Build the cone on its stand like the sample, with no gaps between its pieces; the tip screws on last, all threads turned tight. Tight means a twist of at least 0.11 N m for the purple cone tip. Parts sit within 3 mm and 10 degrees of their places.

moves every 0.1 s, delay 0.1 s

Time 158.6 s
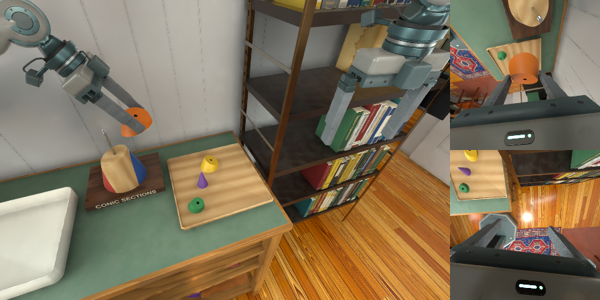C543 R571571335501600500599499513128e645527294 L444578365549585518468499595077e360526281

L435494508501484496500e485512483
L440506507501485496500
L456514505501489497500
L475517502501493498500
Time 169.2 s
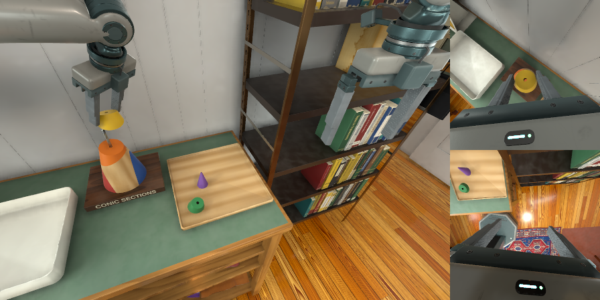C543 R571571335501600500599499513128e645527294 L418579369455587518537500593061e385510296

L486508494
L495506497
L498503498500499500500
hold
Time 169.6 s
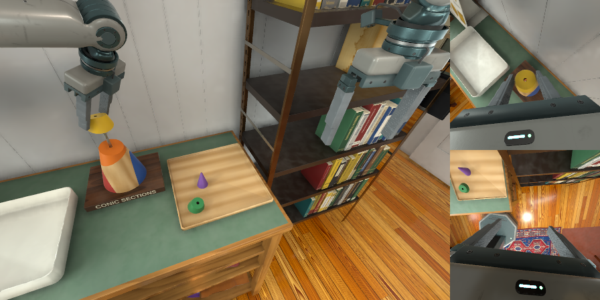C543 R571571335501600500599499513128e645527293 L412581368452587514528500596061e383511295

hold
hold
L501504498
L502507498
L502510498
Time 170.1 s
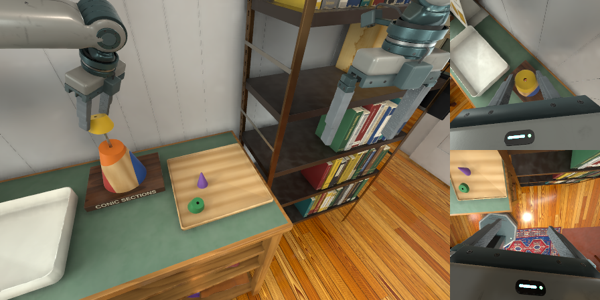C543 R571571335501600500599499513128e645527294 L412582368452587514528500596061e383511295

L501511499
L501512499
L500513498
L500520498
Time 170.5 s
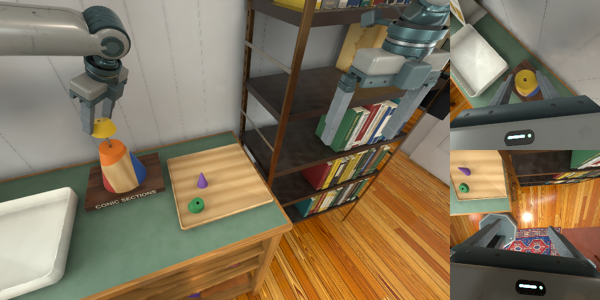C543 R571571335501600500599499513128e645527293 L413585368452587514528500596061e383513296

L500527498
L500534498
L500535498e509524517
L500530498501500499500e509522516
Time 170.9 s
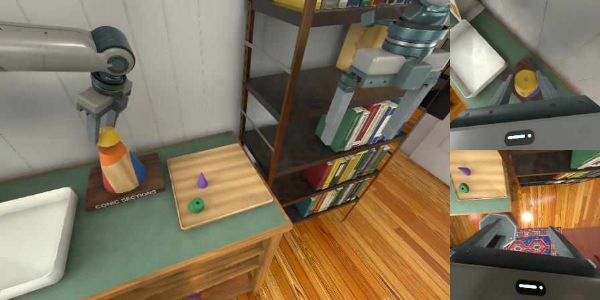C543 R571571335501600500599499513128e645527294 L413594368452587514528500596061e382517298

L500521498501500499514
L501512498
hold
hold
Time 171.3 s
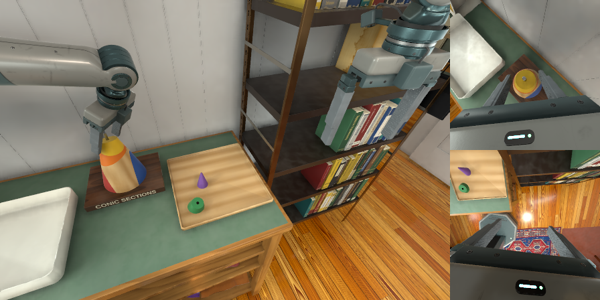C543 R571571335501600500599499513128e645527294 L413601368452587515528499596075e382520299

hold
hold
L503494497
L509489494
L525486488499501499500
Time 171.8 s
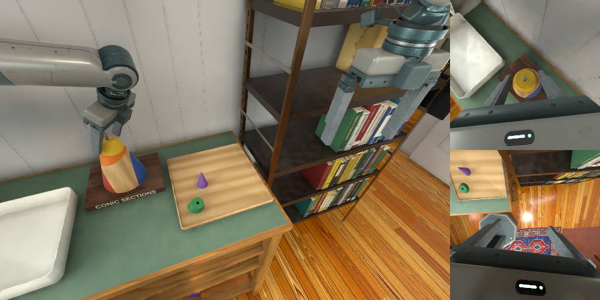C543 R571571335501600500599499513128e645527293 L413601368453587515528499596075e382520299

L541490481498503498497
L555497476498506496500
L562505473497508495497e531506522
L563512471497508494500e532509523
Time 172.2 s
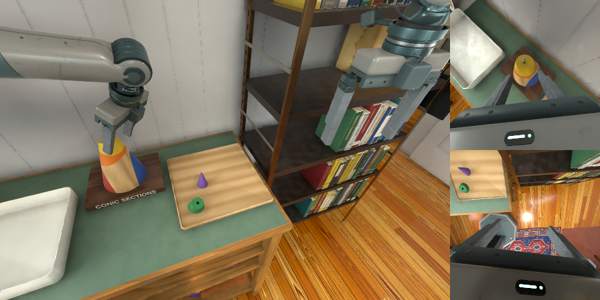C543 R571571335501600500599499513128e645527294 L427598362455588515532500595071e386518301

L564516471497508494500e534512524
L563520471497508494500e535517525
L563523472496508494497e537521526
L562526473496508494500e537523525
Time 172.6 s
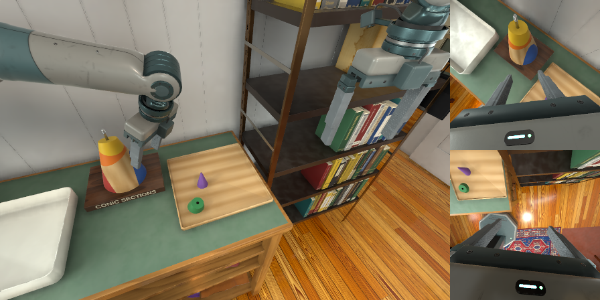C543 R571571335501600500599499513128e645527294 L448603353462591516541501591068e396518307

L561528473496508494500
L559532473496509494500
L557535474496509495497
L550540477496508495500
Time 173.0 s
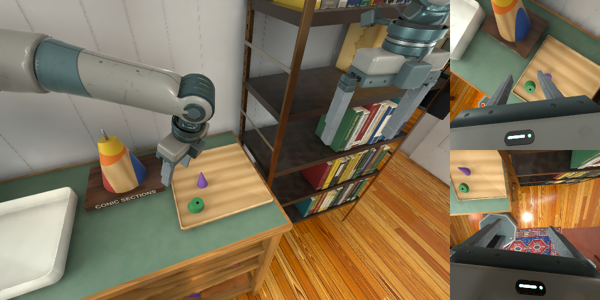C543 R571571335501600500599499513128e644527294 L469612345470594515550502587065e408522314

L543543480496507495500
L528538487497505496500
L514529492
L504517497
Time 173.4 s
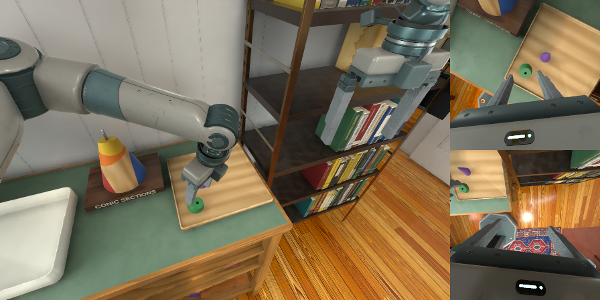C543 R571571335501600500599499513128e644527294 L482626339475596513557503582065e418533320

L500509498500501499500
hold
hold
hold
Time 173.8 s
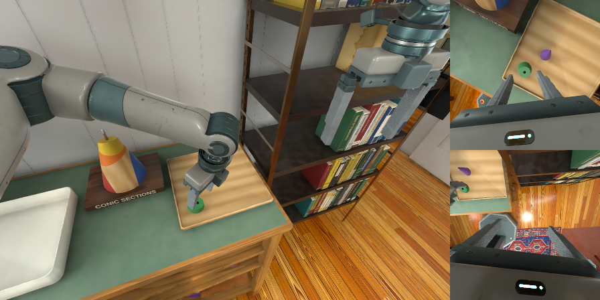C543 R571571335501600500599499513128e644527294 L483629339476596514558503582065e419536321

L498507498500500500495
L496515499500501500493e497515502
L493527500e497523503
L492533502e495527503
L492531502
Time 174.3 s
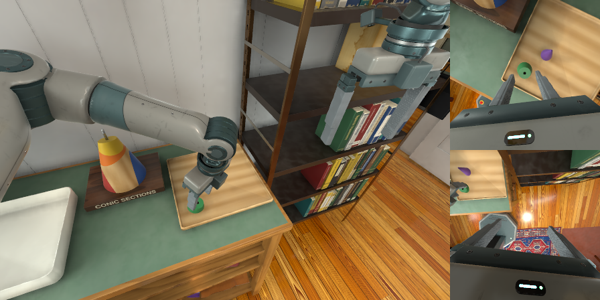C543 R571571335501600500599499513128e644527294 L482633339476596514558503581058e419538321

L494523501
L496514500
L499506499
hold
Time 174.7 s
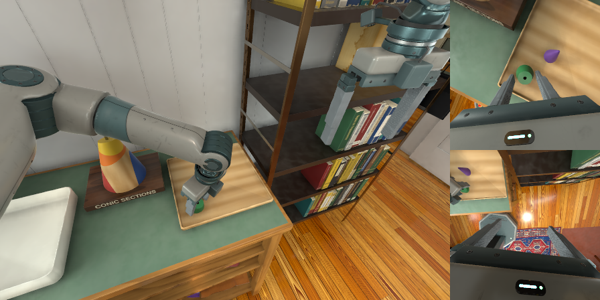C543 R571571335501600500599499513128e644527294 L479641340476596514558503581058e418543321

L500501498500500500494
hold
L500501498500500500494
L500500498
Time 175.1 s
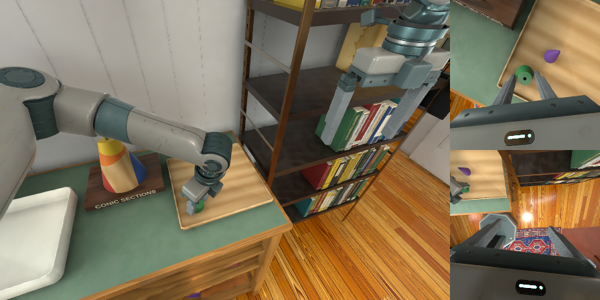C543 R571571335501600500599499513128e644527294 L479642340476596514558503581052e418544322

L500500498500500500494
hold
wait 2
L500495498
L499489499
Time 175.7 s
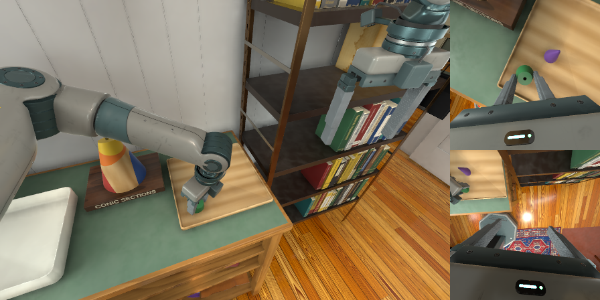C543 R571571335501600500599499513128e644527294 L479642340476596514558503581046e418544322

L496477500500502499500
L492466502499504498500
L485455505498508497500
L477448508497511496500e463475484
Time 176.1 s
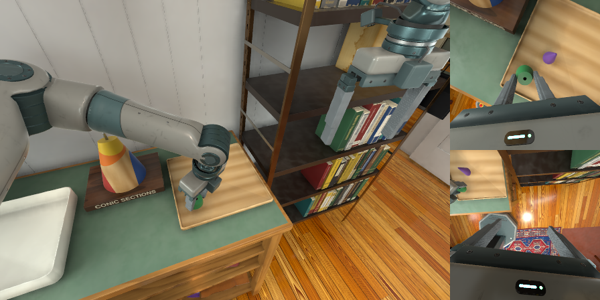C543 R571571335501600500599499513128e644527294 L478635341477596514560503580046e415540320

L471446511497513496500
L466447512497514496500
L462450514497514496500
L459452515496514496500
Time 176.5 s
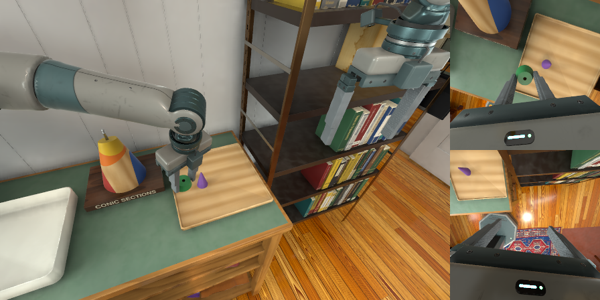C543 R571571335501600500599499513128e644527294 L470618345483598513571502571046e401529313

L457454517496514496500
L456456517496514496500
L454459518496514496500
L452461518496514497500e476500483
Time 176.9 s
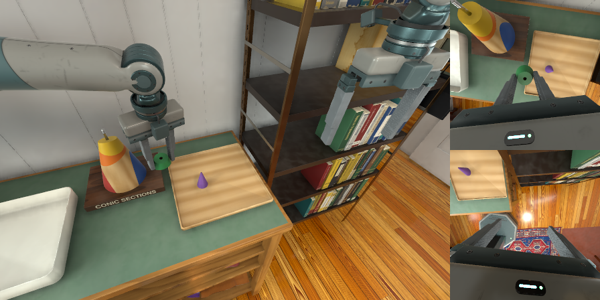C543 R571571335501600500599499513128e645527294 L456602351491599511582501558046e385524304

L450463518496514497500
L449465519496514498500
L448467519495514497500
L447471520495514498500
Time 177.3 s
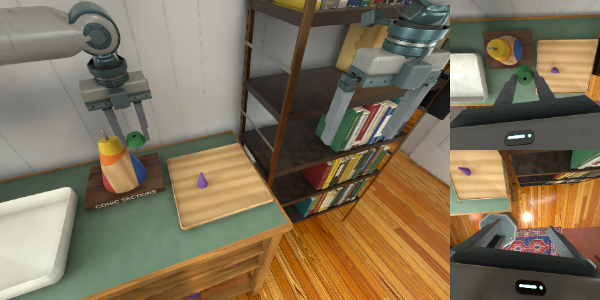C543 R571571335501600500599499513128e645527294 L439589357496600507590500544046e375522295

L446478520495514498500
L449487518496513499500
L462498513498509499500e507510511
L476507507499505500500
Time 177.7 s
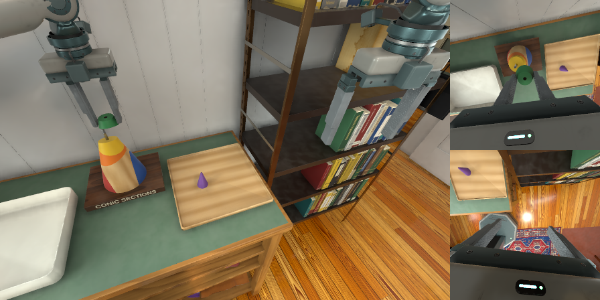C543 R571571335501600500599499513128e645527294 L422580365500600501596500528046e371523291

L489508503
L496506500
hold
hold
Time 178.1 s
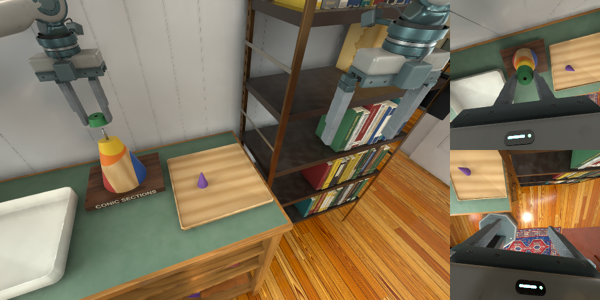C543 R571571335501600500599499513128e645527294 L415582367500600500597500524046e369524290

hold
hold
L501503498
L502506498
L502509498500500501500
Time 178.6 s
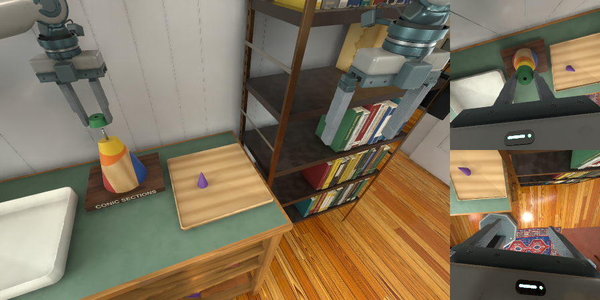C543 R571571335501600500599499513128e645527294 L415583367500600500597500524046e369524290

L501511498
L501512498
L500513498
L500518498
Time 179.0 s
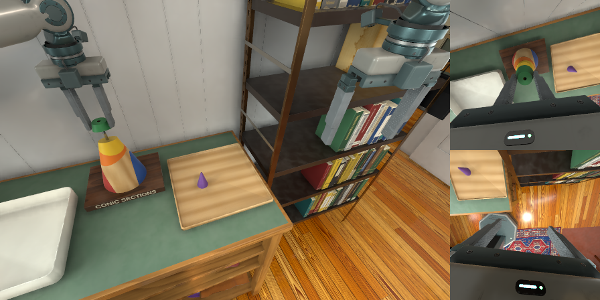C543 R571571335501600500599499513128e645527294 L416587367499600500597501524046e369526291

L500523498
L500524498
L500519498501500500513
L501512498
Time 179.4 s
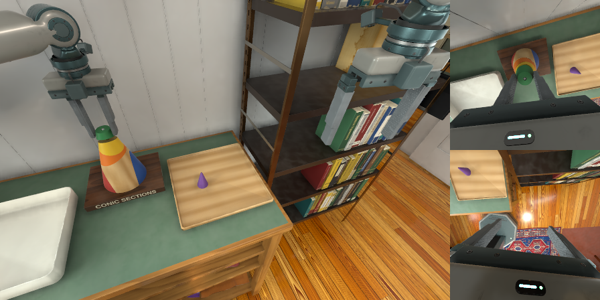C543 R571571335501600500599499513128e645527294 L416594367499600500597501524047e368529291

hold
hold
hold
hold
L501494499
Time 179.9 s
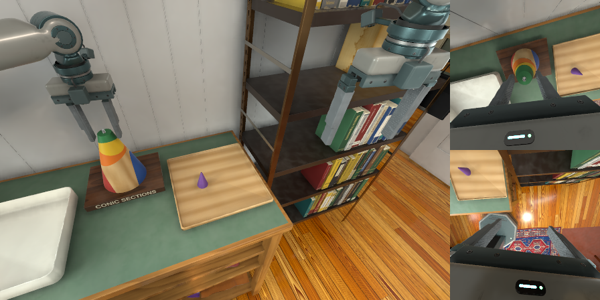C543 R571571335501600500599499513128e645527294 L416596367499600501597501524059e368531291

L503486498
L514475498500498499500
L528469496500495500500e529487522
L545473495500492500500e537486528
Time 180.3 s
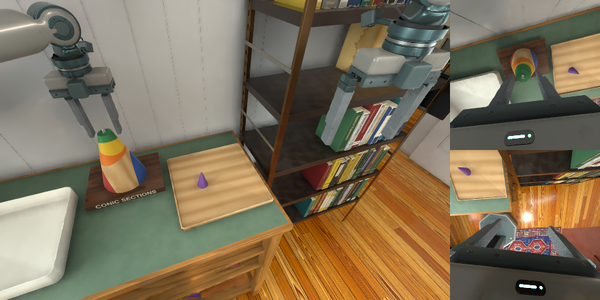C543 R571571335501600500599499513128e645527294 L418591367499600501597500525059e369529291

L557482495499490500500e543489532
L564495494499489499500e545497535
L565505494500489499500e546502536
L564514494500488499500e546507535
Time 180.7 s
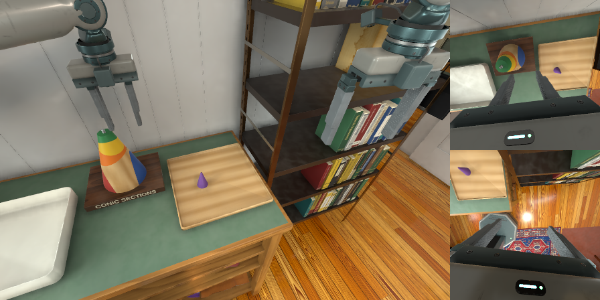C543 R571571335501600500599499513128e645527294 L437585366499600500593501536059e377523297

L562521494500488499497
L561527494500488499500
L558532494500489499500
L555537494500489499500
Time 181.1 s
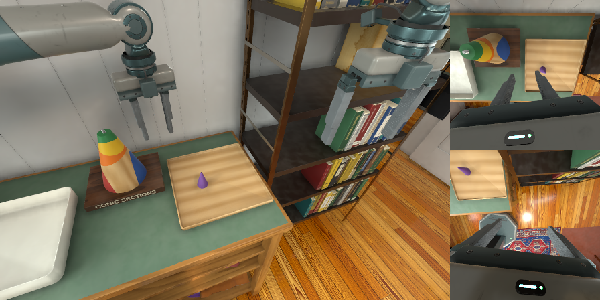C543 R571571335501600500599499513128e645527294 L458592364499600500587501549056e389523305

L550541495500489499500e542527528
L545547495500488499500e541529526
L539552496501488499500
L531555496501489499500
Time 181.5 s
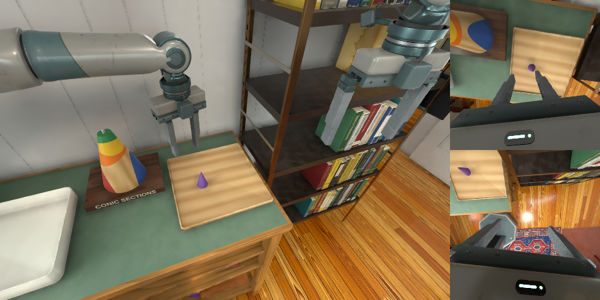C543 R571571335501600500599499513128e644527294 L475606363500600499580501560056e401528313

L522553497501490499500
L513543497500493499500
L505531497
L502517498
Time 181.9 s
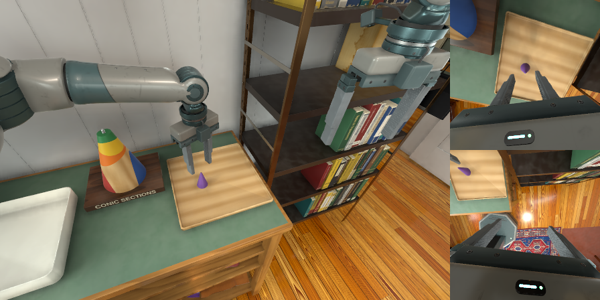C543 R571571335501600500599499513128e644527293 L482623362500600499573500569056e408537318

L500508498
hold
hold
hold
L500505499501499500496
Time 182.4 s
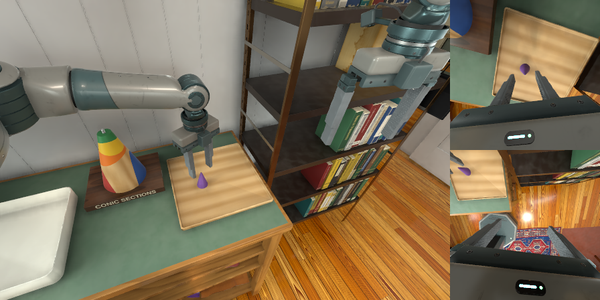C543 R571571335501600500599499513128e644527294 L482626362501600499572500569056e408540318

L500512499
L499524499
L499532499500499501500e512529507
L498535499e513529507
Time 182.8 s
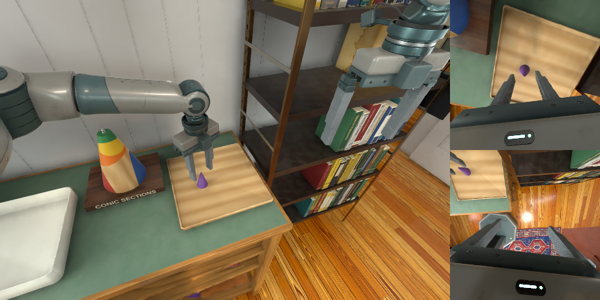C543 R571571335501600500599499513128e644527294 L482631362501600500572500570056e408542319

L499532498e512528506
L500525498501500500496e511523505
L499518498e509520504
Le509518504
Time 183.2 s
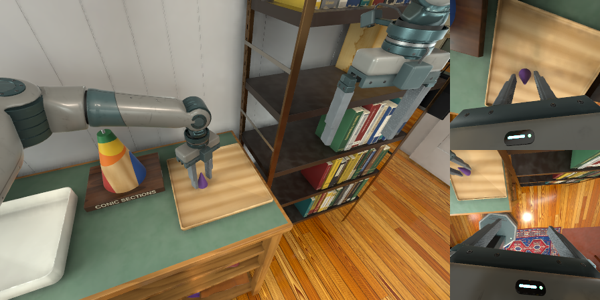C543 R571571335501600500599499513128e644527293 L482641362500600500571500570049e410547320

hold
hold
L500500499500500500497
hold
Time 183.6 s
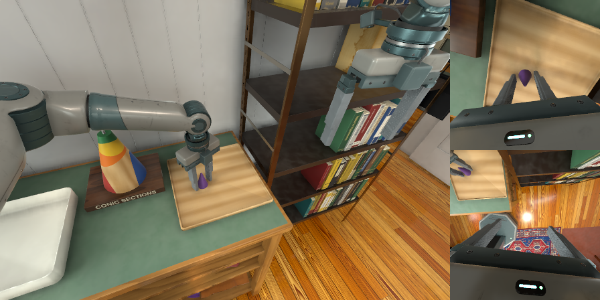C543 R571571335501600500599499513128e645527293 L482643362500600500571500570046e410549320

L500500498500500500497
hold
L499501498500500500497
hold
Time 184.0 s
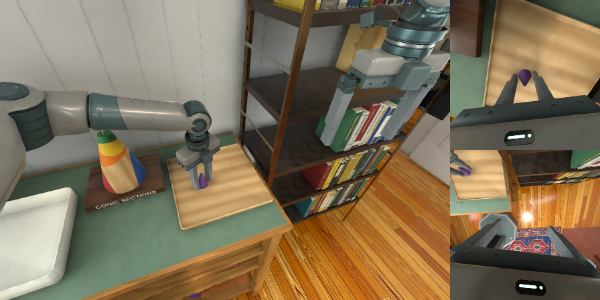C543 R571571335501600500599499513128e645527293 L482643362500600500571500570040e410549320

L500500499500500500497
L500500498
L500500498500500500497
hold
